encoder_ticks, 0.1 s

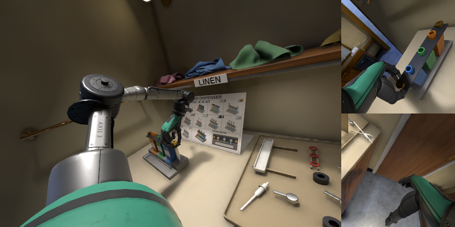R joints 37 55 -10 144 47 -101 47, 447 -217 94, 0 0 -100, 100 1 0, 96, tips 15 -12 123, 21 106 124, 4 106 125, -13 107 122, -28 104 102. L joints 10 129 -21 85 116 -103 151, 335 609 147, 0 -1 -100, 98 -20 0, 34, tips 15 -22 124, 24 -71 125, 6 -71 125, -10 -41 66, -21 -39 59. Torso joints 123. Base. Head 67 9. Camera 176 85 440, 32 91 -27, 88 -39 -27
2466,2669,1936,3686,2583,898,2579,96,15,-12,123,21,106,124,4,106,125,-13,107,122,-28,104,102,2167,3510,1805,3013,3370,874,3763,34,15,-22,124,24,-71,125,6,-71,125,-10,-41,66,-21,-39,59,123,0,0,2048,2810,2156

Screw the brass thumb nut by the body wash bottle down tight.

2469,2668,1934,3686,2583,896,2580,96,15,-12,123,21,106,124,4,106,125,-13,107,122,-28,104,102,2054,3521,1807,2867,3562,827,3918,21,15,-29,125,24,-66,125,6,-66,125,-10,-41,66,-22,-40,59,123,0,0,2048,2809,2156
